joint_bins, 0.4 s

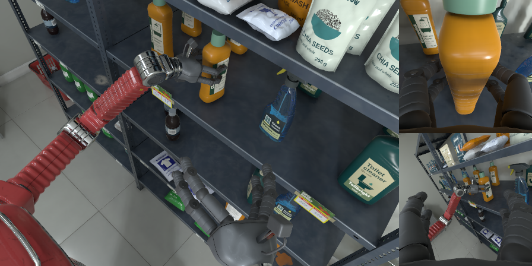R joints 83 36 -7 129 -96 85 -36, 368 -128 728, 61 79 -7, 73 -59 -35, 126, tips 18 -74 147, 18 74 147, -18 74 147, -18 -74 147. L joints 71 26 -32 88 -143 71 -71, 751 190 519, 90 -24 -37, -26 -97 0, 50, tips 18 33 146, 18 -33 146, -18 -32 146, -18 34 146. Torso joints 624. Camera 158 -231 1151, 47 36 -81, 66 -75 5

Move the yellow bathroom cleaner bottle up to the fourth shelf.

128 128 128 128 128 128 127 255 128 128 128 128 128 128 128 128 128 128 128 128 124 128 127 128 126 124 128 71 128 128 128 128 128 128 128 128 128 128 128 128 128
